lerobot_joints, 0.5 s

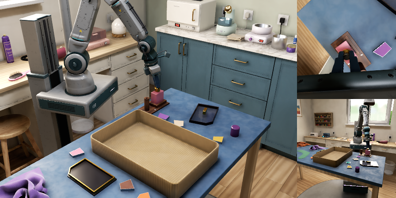R joints -23 15 -10 133 22 22 137, 428 118 119, 19 14 -97, 60 -80 0, 13. Torso joints 492. Base. Camera 884 -1238 783, -31 83 -46, 94 35 -1
{"j1.pos": -23.4, "j2.pos": 14.7, "j3.pos": -10.2, "j4.pos": 132.7, "j5.pos": 21.8, "j6.pos": 22.2, "j7.pos": 137.3, "grip.pos": 11, "t1.pos": 491.8, "forward.pos": 0.0, "left.pos": 0.0, "turn_left.pos": 0.0}

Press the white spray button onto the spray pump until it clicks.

{"j1.pos": -23.3, "j2.pos": 14.8, "j3.pos": -10.1, "j4.pos": 132.7, "j5.pos": 21.8, "j6.pos": 22.2, "j7.pos": 136.8, "grip.pos": 43, "t1.pos": 491.8, "forward.pos": 0.0, "left.pos": -0.3, "turn_left.pos": 0.0}
